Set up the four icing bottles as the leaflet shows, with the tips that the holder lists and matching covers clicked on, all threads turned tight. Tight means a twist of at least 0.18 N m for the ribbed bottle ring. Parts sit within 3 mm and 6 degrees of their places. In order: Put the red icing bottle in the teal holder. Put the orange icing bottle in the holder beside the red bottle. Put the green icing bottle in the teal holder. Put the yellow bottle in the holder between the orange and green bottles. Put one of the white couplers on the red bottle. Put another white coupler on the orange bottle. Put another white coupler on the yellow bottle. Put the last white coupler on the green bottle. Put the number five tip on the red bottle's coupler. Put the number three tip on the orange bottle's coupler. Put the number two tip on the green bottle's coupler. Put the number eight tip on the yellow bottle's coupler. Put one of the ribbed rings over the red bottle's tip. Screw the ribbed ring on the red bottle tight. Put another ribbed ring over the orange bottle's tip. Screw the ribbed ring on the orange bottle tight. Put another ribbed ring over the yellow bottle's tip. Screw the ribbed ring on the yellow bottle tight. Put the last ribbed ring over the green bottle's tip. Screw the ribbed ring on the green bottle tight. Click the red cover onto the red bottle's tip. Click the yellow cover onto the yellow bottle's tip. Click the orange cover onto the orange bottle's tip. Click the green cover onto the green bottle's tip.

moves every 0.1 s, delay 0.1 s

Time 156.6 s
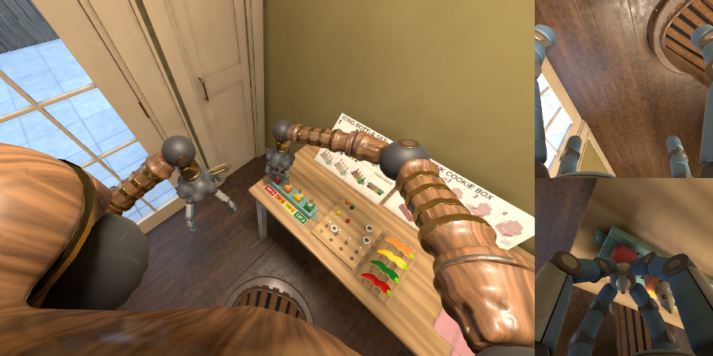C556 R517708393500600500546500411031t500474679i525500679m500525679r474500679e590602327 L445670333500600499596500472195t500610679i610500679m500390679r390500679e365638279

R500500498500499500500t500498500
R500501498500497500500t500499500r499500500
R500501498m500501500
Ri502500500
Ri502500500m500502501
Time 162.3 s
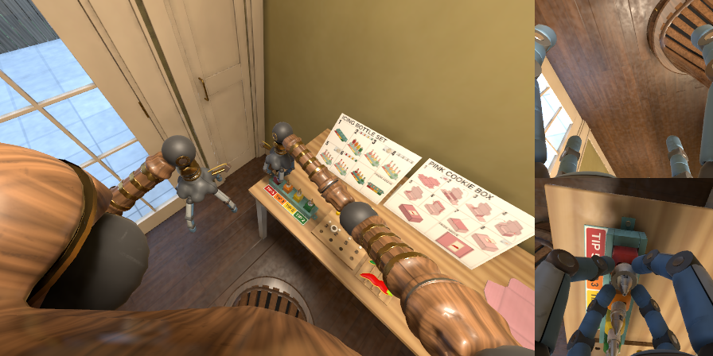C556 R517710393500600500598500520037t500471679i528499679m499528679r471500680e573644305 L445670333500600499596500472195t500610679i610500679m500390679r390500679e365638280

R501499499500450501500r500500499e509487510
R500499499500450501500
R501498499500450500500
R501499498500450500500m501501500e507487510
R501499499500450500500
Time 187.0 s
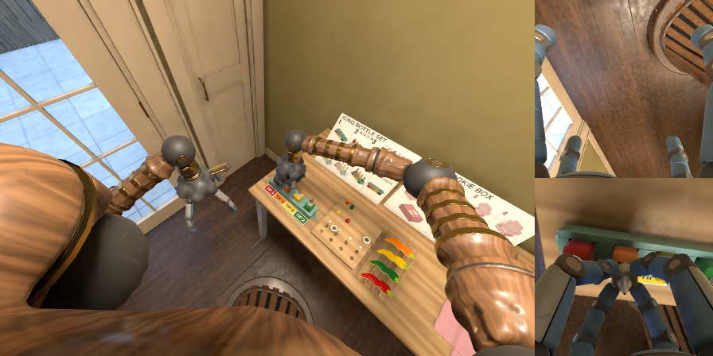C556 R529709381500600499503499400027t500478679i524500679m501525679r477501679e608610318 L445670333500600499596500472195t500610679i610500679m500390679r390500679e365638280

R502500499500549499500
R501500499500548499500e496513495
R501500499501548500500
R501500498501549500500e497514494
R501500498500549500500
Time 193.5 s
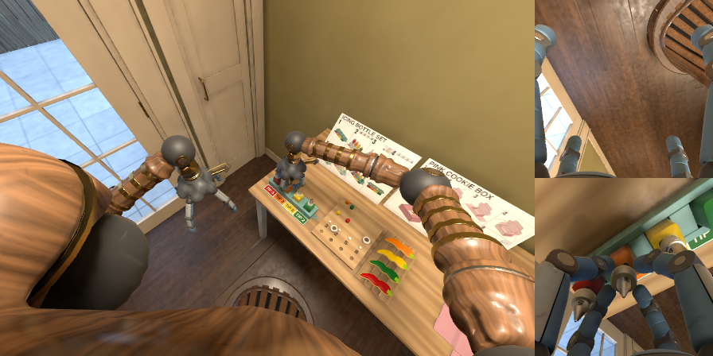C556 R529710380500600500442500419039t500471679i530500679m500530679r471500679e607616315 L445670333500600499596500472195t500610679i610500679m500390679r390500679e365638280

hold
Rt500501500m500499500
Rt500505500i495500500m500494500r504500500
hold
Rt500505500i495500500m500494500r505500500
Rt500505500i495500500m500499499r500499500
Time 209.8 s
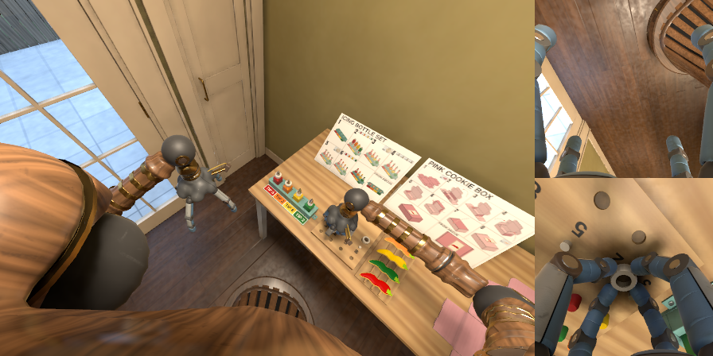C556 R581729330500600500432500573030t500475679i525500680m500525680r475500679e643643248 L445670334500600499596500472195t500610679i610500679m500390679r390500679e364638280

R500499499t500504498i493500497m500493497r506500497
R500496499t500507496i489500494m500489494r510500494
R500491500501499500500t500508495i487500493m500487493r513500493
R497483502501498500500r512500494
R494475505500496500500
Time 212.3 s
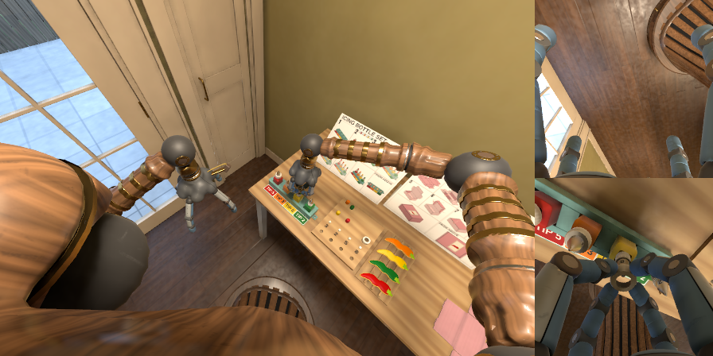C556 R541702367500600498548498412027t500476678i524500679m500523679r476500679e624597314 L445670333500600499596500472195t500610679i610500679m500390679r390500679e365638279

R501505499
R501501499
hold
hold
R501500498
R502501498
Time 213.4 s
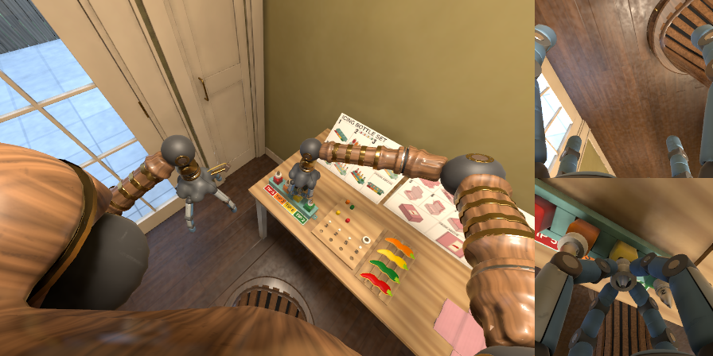C556 R541706367500600499548499412027t500476678i524500679m500523679r476500679e623600314 L445670333500600499596500472195t500610679i610500679m500390679r390500679e365638280

R500505498
R501505498
R501504499
R501504499
R501499499
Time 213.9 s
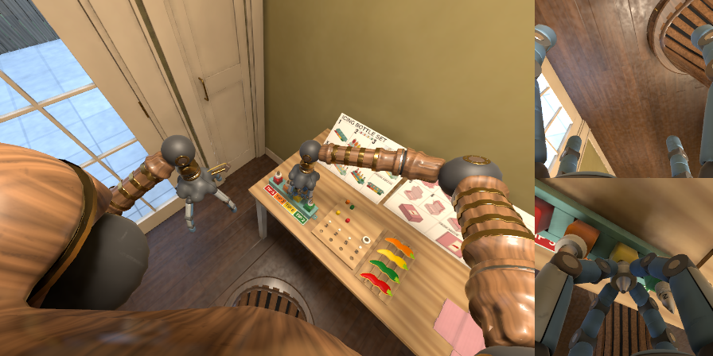C556 R541708367500600499548499412027t500476678i523500678m500524679r476500679e623601314 L445670333500600499596500472195t500610679i610500679m500390679r390500679e365638280

hold
hold
hold
R500499498
hold
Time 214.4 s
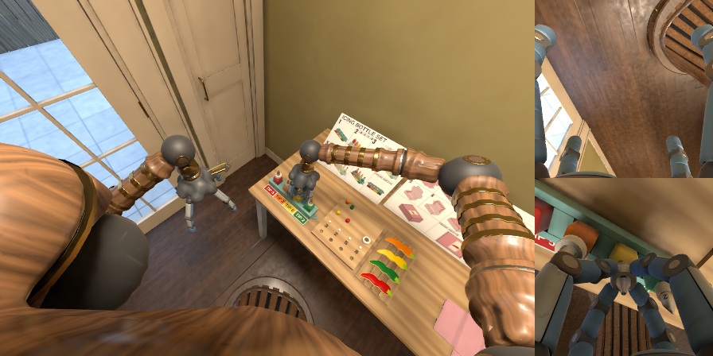C556 R541708367500600499548499412027t500476678i523500678m500523679r476500679e623601313 L445670333500600499596500472195t500610679i610500679m500390679r390500679e365638280

hold
R501500499501515500500t500508497i487500494m500487494r513499494
R501500498500535500500
R501501498500546500500e500516493
R501500499500548500500r514500493
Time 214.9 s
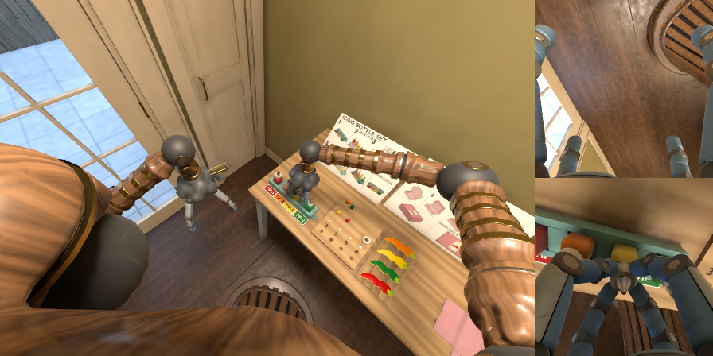C556 R541708367500600499514499401027t500476679i523500678m500523679r476499679e623604312 L445670333500600499596500472195t500610679i610500679m500390679r390500679e365638280

R501500498500548500500
R501499498500548500500e499518492
R500499498500548499500
R500500498500548499500
R501500499500548500500e496519491
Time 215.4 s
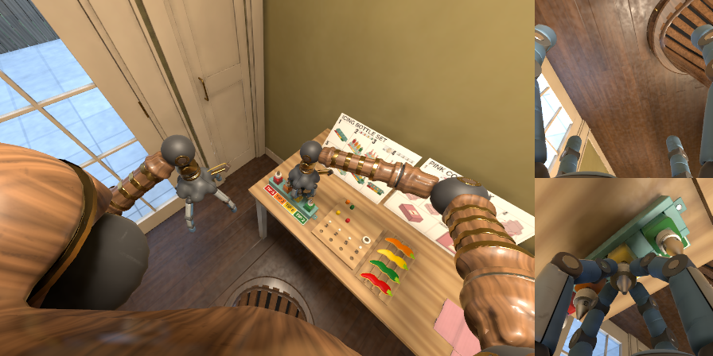C556 R541708367500600499429499430027t500476679i524500679m500523679r476500679e624614307 L445670333500600499596500472195t500610679i610500679m500390679r390500679e365638280

R501500499500548500500
R500500498500549500500
R500500498500549500500e493520491
R500500499500550499500
R500500499500550499500
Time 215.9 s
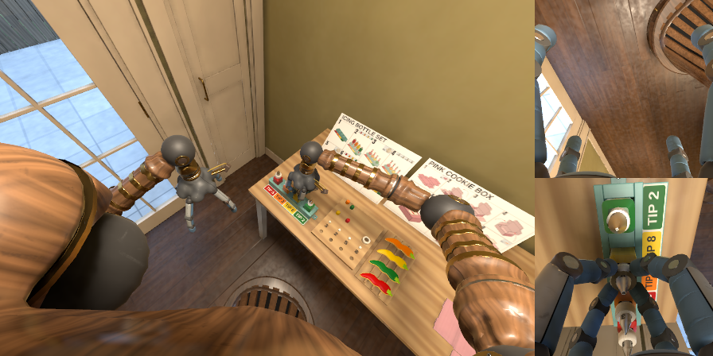C556 R541709367499600500402499517027t500476679i523500679m501523679r476500679e622626301 L445670333500600499596500472195t500610679i610500679m500390679r390500679e365638280

R500499498500550500500
R501499498500551500500e489521488
R501500499501551500500
R500500499501551500500
R500500499500552500500e483521490
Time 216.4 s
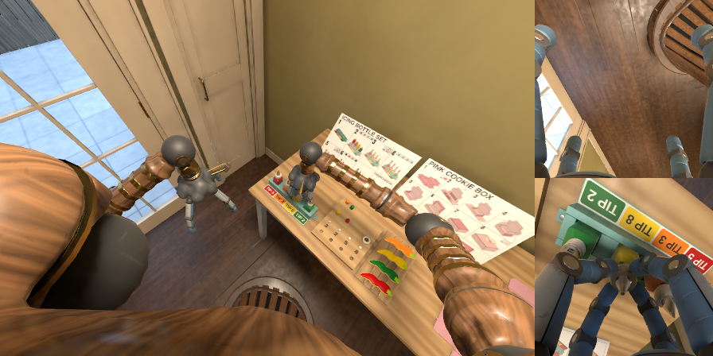C556 R541709367499600501460499592027t500476679i523500679m501523679r476500679e616639293 L445670333500600499596500472195t500610679i610500679m500390679r390500679e365638280

R500500499500552499500
R501500499500553499500m498487493r513500493
R501500498500553500500e480520489
R501499498500553500500
R501499499500553499500e479516491
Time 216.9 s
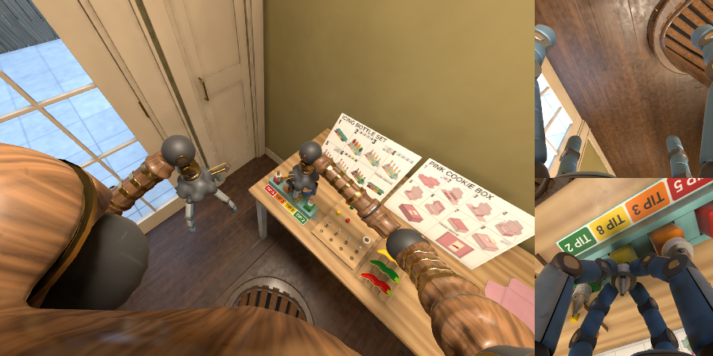C556 R541709367500600500558500582027t500476679i523500679m500523678r476500679e606651286 L445670333500600499596500472195t500610679i610500679m500390679r390500679e365638280

R501500499500553499500
R501500499501553499500e479513491
R501499498501553499500
R501499498500542500500
R500500498500521500500
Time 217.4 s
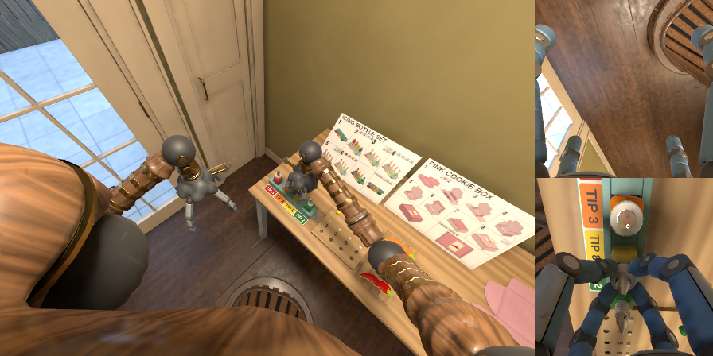C556 R541709367500600499600500494027t500476679i523500679m500523678r476500679e594660280 L445670333500600499596500472195t500610679i610500679m500390679r390500679e365638280

hold
hold
R501499499t500507496i490500495m498490495r511500495
Rt500503498i496500498m499496498r504500498
Rt500499500i501500500m500501500r499500500
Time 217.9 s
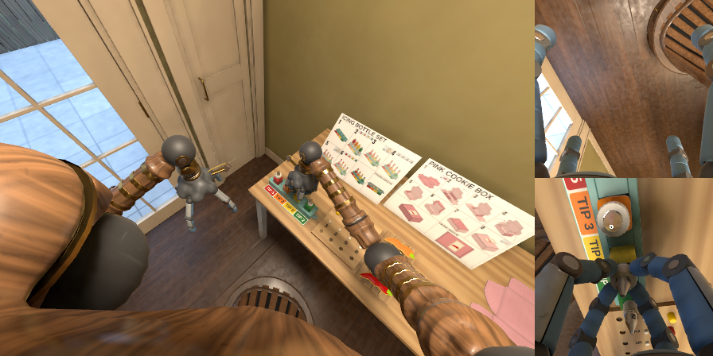C556 R541709367500600500599500483028t500476679i523500679m500523679r476500679e591661278 L445670333500600499596500472195t500610679i610500679m500390679r390500679e365638280

Rt500499500i501500500m500501500r499500500
R500499499500501500500t500498500i502500500m500502500r498500500
R500499499500497500500t500498500i502500500m500502500r498500500
R501500499500477500500t500497500i503500500m500503500r497500500e511493507
R501499499500457500500
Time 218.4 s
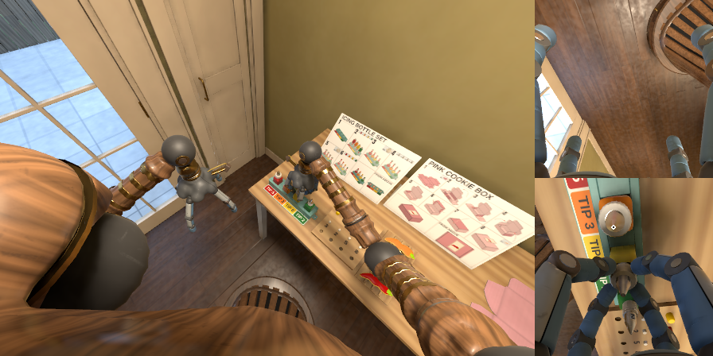C556 R541709367500600499600500490033t500473679i526500679m500526679r473500679e591661279 L445670333500600499596500472195t500610679i610500679m500390679r390500679e365638280

R501499498500449500500t500499500i502500500m500502500e522485511
R500499498500447500500
R501499499500446500500m500501500e523482513
R501499499500446501500m500501500
R501499499499446501500e522479515
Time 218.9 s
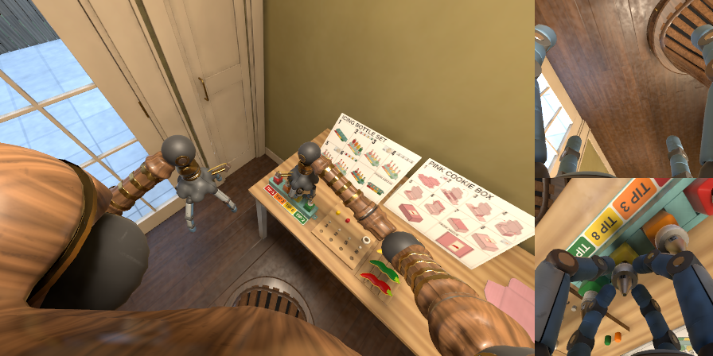C556 R541709367501600501561499579037t500471679i529500679m500528679r471500679e603653284 L445670333500600499596500472195t500610679i610500679m500390679r390500679e365638280

R501499499499446500500
R501498499500447500500e518476515
R501498499500448501500
R501499499499449501500
R500499499499449500500e513476516
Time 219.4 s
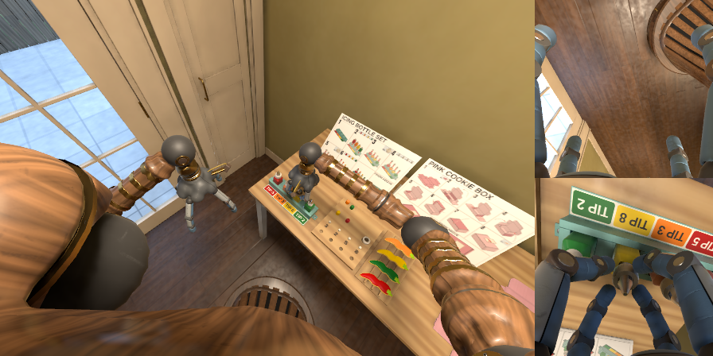C556 R541709367500600501463499593038t500471679i529500679m500529679r471500679e614642292 L445670333500600499596500472195t500610679i610500679m500390679r390500679e365638280

R500499499500448500500
R501499499500448501500
R501499498499449501500e509475514
R501499498499451500500
R501498499500451500500
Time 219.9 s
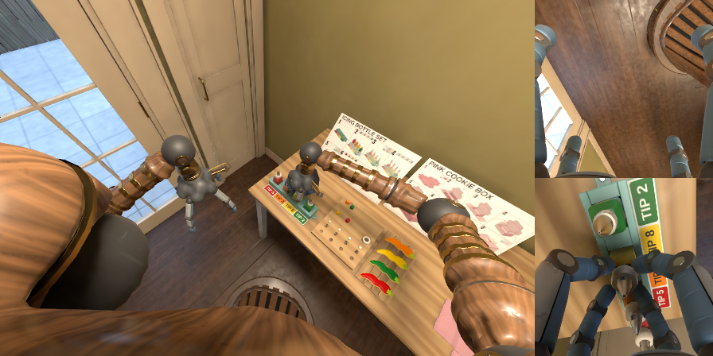C556 R541709367500600500402500519038t500471679i529500679m500529679r471500679e620628299 L445670333500600499596500472195t500610679i610500679m500390679r390500679e365638280

R501499499500451500500e505478513
R501499499500451500500
R500499499500451501500
R500499499500454501500
R501499499500472500500
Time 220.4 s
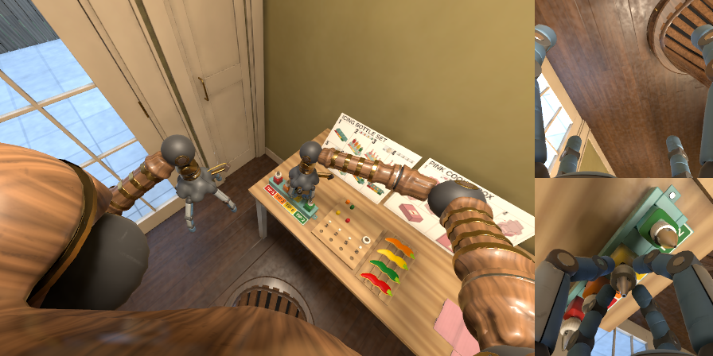C556 R541709367499600500427499431038t500471679i529500679m500529679r471500679e623616306 L445670333500600499596500472195t500610679i610500679m500390679r390500679e365638280

Re499494504
hold
hold
Rt500503500i497500500m500497500r503500500
Rt500505500i495500500m500495500r505500500
Rt500505500i495500500m500495500r506500500
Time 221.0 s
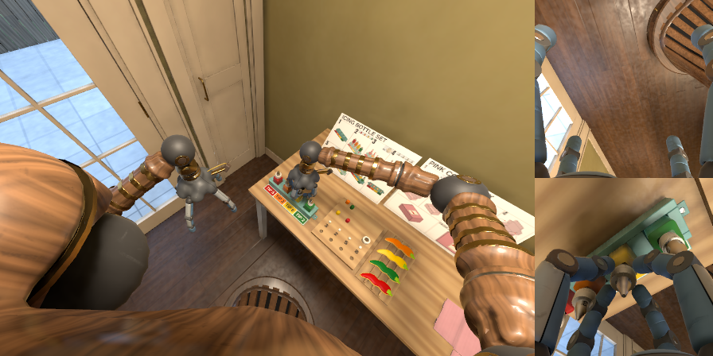C556 R541709367500600500439500421037t500472679i528500679m500529679r471500679e623613308 L445670333500600499596500472195t500610679i610500679m500390679r390500679e365638280

Rt500505500i494500500m500495500r506500500
Rt500501500i494500500m500499500r501500500
R501499498500504500500t500502499i496500498m500496498r505500498
R501500498500521500500t500505497i492500495m500490495r510500495
R501501499500540500500t500507496i491500494m500489494r513500493
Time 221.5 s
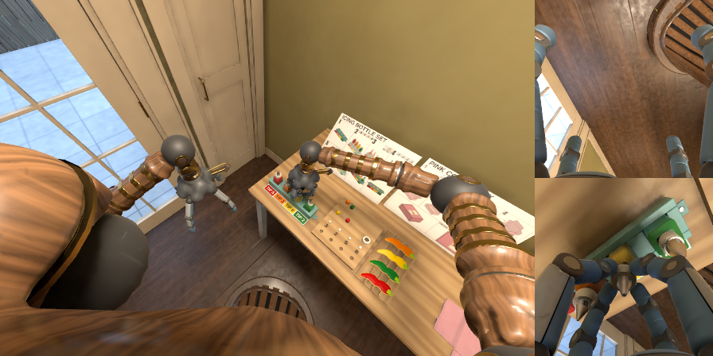C556 R541709367500600500437500423030t500475679i523500680m500525680r474500680e623613307 L445670333500600499596500472195t500610679i610500679m500390679r390500679e365638280

R501501499500548500500t500508496i490501494m499488494r513500493e496519491
R501500498500549500500t500508496i488501494m499488494r514500493
R501500498500549500500t500509496i487501494m499487494r515500493
R501500498500549500500
R501500498500549500500r514499493e492520490
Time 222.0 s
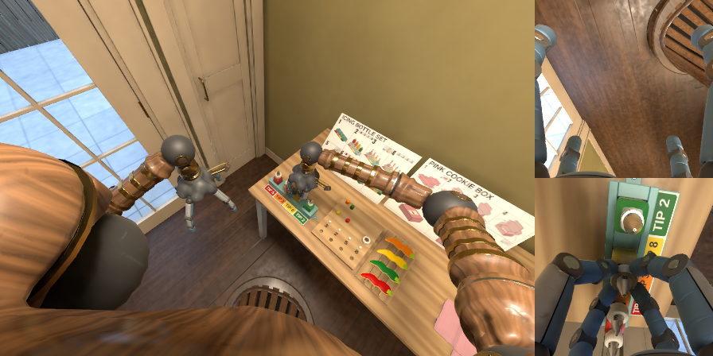C556 R541709367499600500400499499027t500477678i523499679m501524679r476500679e622624301 L445670333500600499596500472195t500610679i610500679m500390679r390500679e365638280

R501500498500549499500t500508496i487501493m498486493
R501500498500550499500
R500500498500551500500e487523488
R500500499501551500500
R501500499501551499500
